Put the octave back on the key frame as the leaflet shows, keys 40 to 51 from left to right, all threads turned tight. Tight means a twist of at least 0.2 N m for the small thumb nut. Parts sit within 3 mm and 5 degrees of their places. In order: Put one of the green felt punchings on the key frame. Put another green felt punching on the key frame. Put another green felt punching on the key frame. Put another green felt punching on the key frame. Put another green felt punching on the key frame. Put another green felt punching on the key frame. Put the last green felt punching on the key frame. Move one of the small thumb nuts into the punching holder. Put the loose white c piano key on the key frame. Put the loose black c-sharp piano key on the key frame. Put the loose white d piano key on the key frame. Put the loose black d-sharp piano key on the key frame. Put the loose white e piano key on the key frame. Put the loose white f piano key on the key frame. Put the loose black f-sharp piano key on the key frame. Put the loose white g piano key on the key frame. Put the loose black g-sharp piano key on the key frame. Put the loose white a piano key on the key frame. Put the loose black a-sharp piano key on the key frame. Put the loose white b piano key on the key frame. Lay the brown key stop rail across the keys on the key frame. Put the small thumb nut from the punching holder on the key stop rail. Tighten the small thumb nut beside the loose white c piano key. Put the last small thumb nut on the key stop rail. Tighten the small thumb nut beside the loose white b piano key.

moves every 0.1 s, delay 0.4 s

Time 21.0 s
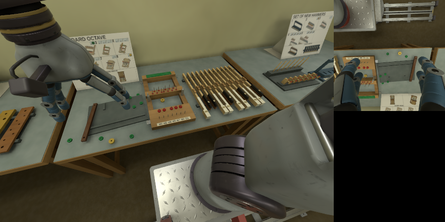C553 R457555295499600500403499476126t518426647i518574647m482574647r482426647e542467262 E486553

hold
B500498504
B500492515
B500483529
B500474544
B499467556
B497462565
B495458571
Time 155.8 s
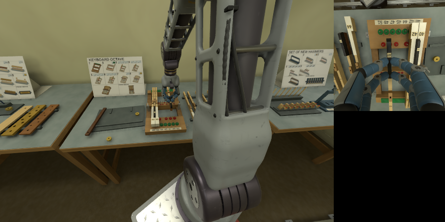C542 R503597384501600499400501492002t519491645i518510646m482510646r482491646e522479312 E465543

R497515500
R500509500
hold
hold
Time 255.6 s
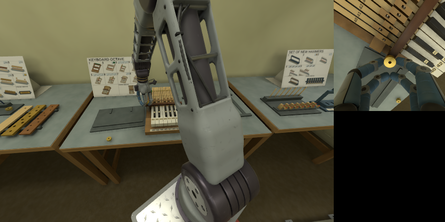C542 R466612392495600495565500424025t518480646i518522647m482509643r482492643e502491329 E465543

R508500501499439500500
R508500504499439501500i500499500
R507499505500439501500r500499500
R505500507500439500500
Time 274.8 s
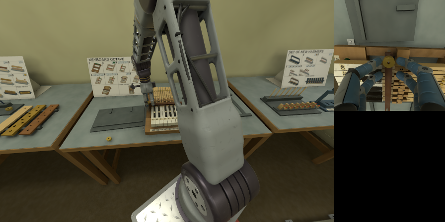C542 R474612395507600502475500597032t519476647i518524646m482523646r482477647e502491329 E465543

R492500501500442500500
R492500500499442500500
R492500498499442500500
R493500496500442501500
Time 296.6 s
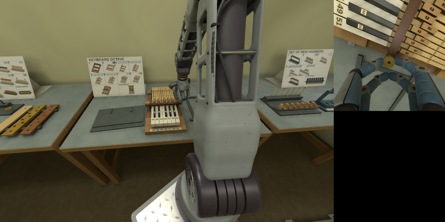C542 R526612400507600502472500596020t518482647i518518646m482505642r482493643e527487329 E465543

R494501494500560499500i499481493m500494497
R492501496500561499500
R491501497500561500500
R491501499500560500500
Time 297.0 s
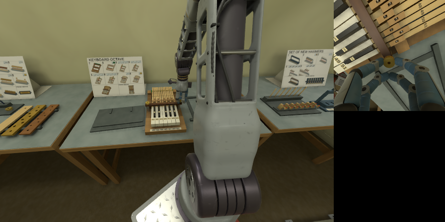C542 R526612397506600497547500588019t518482647i518518646m482505642r482493643e527487329 E465543

R491501501500560500500
R491502503500560499500t500513495i499481493m500495498r500505498
R492502505500561499500t500511496i499483494m500496498
R494501506500561500500t500505498i500492498m500498499r500502499
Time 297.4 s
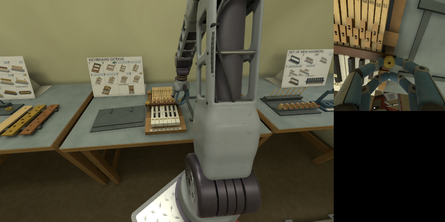C542 R523612395501600493598500520019t518483647i518518647m482505642r482493643e527487329 E465543

R495501507500559500500t500499500i500499500m500500499r500500499
R497501505500543500500i500501500m500501500r500499500
R498501503500520500500t500499500
Rt500499500m500501500r500499500
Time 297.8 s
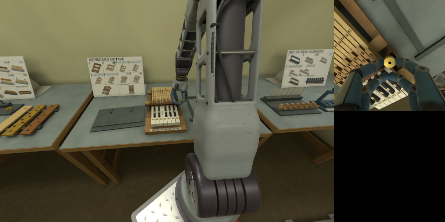C542 R519612396496600495571500429020t518483646i518519647m482505643r482493643e527487329 E465543

R500501500500499500500t500498500i500501500m500502500r500498500
R501500498500482501500t500495500i500505499m500508501r500493501
R503499495500458501500i500506499m500513503r500489502
R505498493500443500500i500504500m500513503r500489503
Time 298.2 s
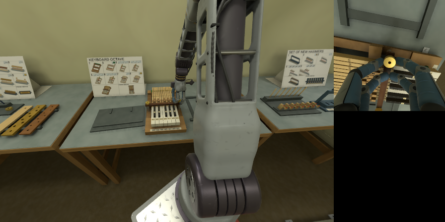C542 R518612398493600498529500404023t518481647i518521647m482506643r482492643e527487329 E465543

R507499494500440500500i500500501m500510503r500492502
R508500496500439501500i500498501r500495502
R508500498500439501500i500497500m500503501r500497501
R508500499500439500500
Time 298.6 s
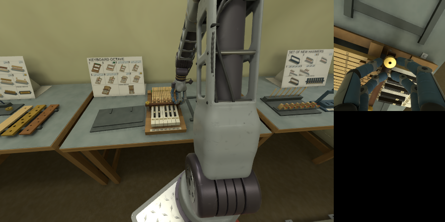C542 R518612397494600496555500416031t518477647i518524646m482513644r482486644e527487329 E465543

R508500501500439500500m500501500
R508500503500439500500r500499500
R507500505500439500500
R505500507500439501500
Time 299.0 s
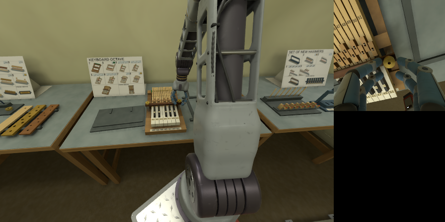C542 R522612395499600493600501490032t518476647i518524647m482522646r482478646e527487329 E465543

R504500508500439501500
R503500508500439500500
R501500508500439500500
R498500508500439500500
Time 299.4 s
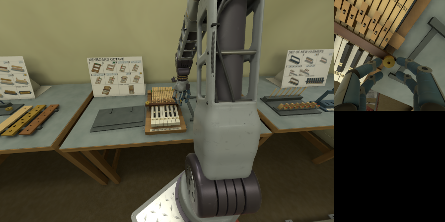C542 R525612396505600495570500572031t518476647i518524647m482523646r482477647e527487329 E465543

R497500508500439500500
R495500507500440500500
R494500506500441501500
R493500504500442501500
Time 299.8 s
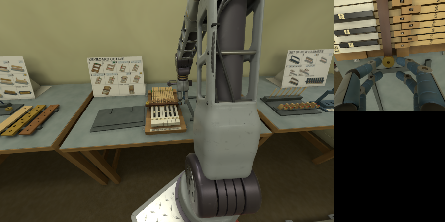C542 R526612400507600501487500599031t518476647i518523647m482523646r482477647e527487329 E465543

R492500502500442500500
R492500500500442500500
R492500499500442500500
R493500498500442501500
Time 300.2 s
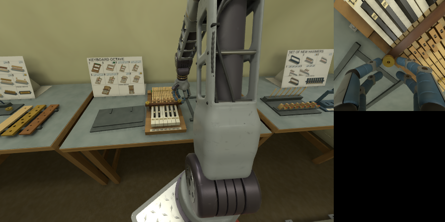C542 R524612403503600506415500553031t518476647i518523647m482523646r482477647e527487329 E465543

R493500496500442501500
R494500494500442500500t501503500i500496500m500498500r500503500
R495500493500440500500t501505500i500494500m500495500r500505500
R497500493500448500500t500505500
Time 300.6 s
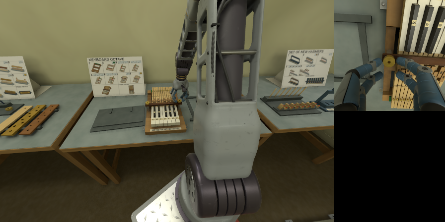C542 R521612403498600507404500471031t518476647i518523647m482523646r482477647e527487329 E465543

R499500496500471501500t500505500i500499500m500495500r500505500
Rt500504498i500492497m500495498r500505498
Rt500512495i500480492m500484493r500517493
Rt500518492i500470486m500475488r500525488
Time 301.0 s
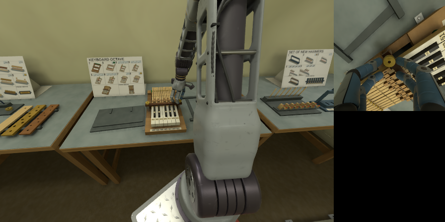C542 R518612401494600503459500409026t519479647i518521647m482522646r482479647e527487329 E465543

R501500502500509499500t500517493i500473488m500481491r500520491
R502500505500532499500t500518493i500473488m500488495r500512495
R503500507500552500500t500516494i500475490m500491497r500509497
R505500507500559500500t500514495i500477491m500493498r500507497
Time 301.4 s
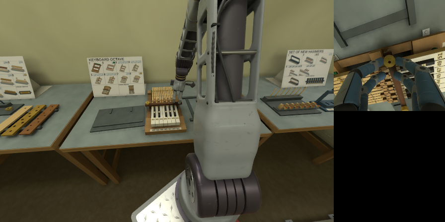C542 R518612400492600501484500401021t519482646i518519647m482514644r482486645e527487329 E465543

R506500506500558499500t500512496i500481493m500496499r500504499
R507500504500558499500t500510496i500484494m500498499r500502499
R508500503500558500500t500507498i500487496m500502501r500498501
R508500501500558500500t500506498i500490497m500504501r500496501
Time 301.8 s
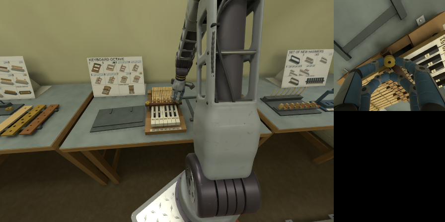C542 R518612401494600504445500416019t518483646i518518646m482506642r482495642e527487329 E465543

R508500499500558499500t500505499i500492498m500505502r500495502
R507500497500558499500i500493498m500505502r500495502
R507500496500559500500i500492498m500502501r500498501
R506500494500560500500t500506498m500501500r500499500
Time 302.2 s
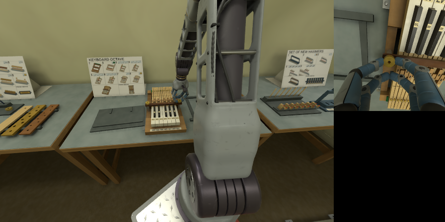C542 R521612403499600507401500486020t518482647i518518647m482507643r482493643e527487329 E465543

R504500493500560499500i500493498m500501500r500499500
R502501493500561499500t500505498i500494498
R501501492500561499500m500502501
R499500492500561500500t501506498i500493498m500499500
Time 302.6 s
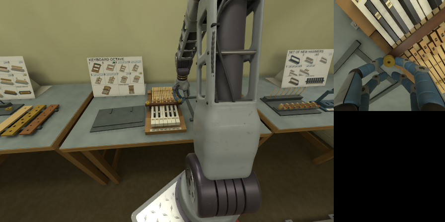C542 R525612402504600505425500566021t518481647i518518647m482512645r482488645e527487329 E465543

R497500492500561500500t501509497i500490497m500496499r500504499
R495500493500562499500t501511496i499488496m500493498r500506498
R494500494500562499500m500495498
R492500496500561500500t500509497i499489496m500498499r500502499
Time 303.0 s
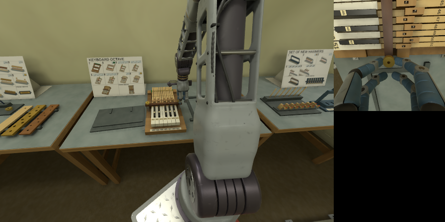C542 R526612399507600499503500600021t518481647i518518647m482513645r482488645e527487329 E465543

R491500498501561500500t500507497i499491497m500502500r500498500
R491500500500561499500t500506498i499492497m500504501r500496501
R491500502500561499500t500505498m500504501
R492501504500562500500t500507498i499490497m500501501r500499501
